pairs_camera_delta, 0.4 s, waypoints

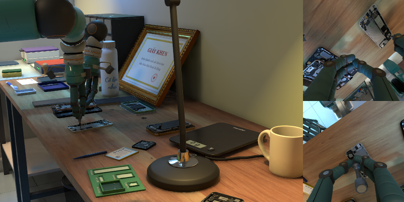R -219 34 1244, 3 97 25, 0 -25 97, 3, tips 0 -9 145, 12 9 146, -12 13 145. L -223 -1 1384, -18 98 1, -34 -5 -94, 0, tips 0 6 145, 12 -4 146, -12 -3 146. Base. Camera 391, -2 -97 -25

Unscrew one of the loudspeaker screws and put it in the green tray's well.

R: position x=+3 y=+2 z=-2 rotation rx=-1.5 ry=-46.6 rz=-11.7 grip=-3 thumb thumb_x=+0 thumb_y=+21 thumb_z=-11 index index_x=+0 index_y=-11 index_z=-4 middle middle_x=+0 middle_y=-22 middle_z=-10 | L: position x=+0 y=+1 z=+0 thumb thumb_x=+0 thumb_y=-2 thumb_z=-1 index index_x=+0 index_y=+2 index_z=-1 middle middle_x=+0 middle_y=+2 middle_z=+0 | base forward=+0 left=+0 turn_left=+0.0
